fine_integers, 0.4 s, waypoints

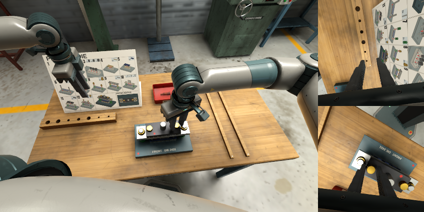R 402 -2 142, 0 0 -100, -62 78 0, 31. L 449 401 208, 0 0 -100, 95 31 0, 34. Base. Head 12 56. Camera 125 16 682, 55 11 -83, 20 -98 0
40203,-168,14243,-10295,29660,-22,3145,44908,40087,20822,18406,25414,7,3363,0,0,0,2008,9773

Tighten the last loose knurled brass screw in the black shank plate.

40160,-123,14341,-23893,20422,-21,3145,44900,40156,20774,18409,25434,-17,3363,37,-2,0,2007,9772
